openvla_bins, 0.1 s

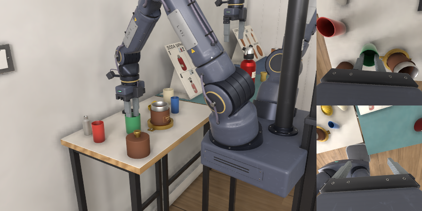R 326 -292 1200, 4 94 34, 69 -27 68, 110. L -96 35 1038, 4 94 33, 58 -30 76, 31. Base. Camera 1277, -4 -94 -34

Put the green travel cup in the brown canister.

128 128 128 128 128 128 255 130 113 125 128 128 128 79 128 128 128
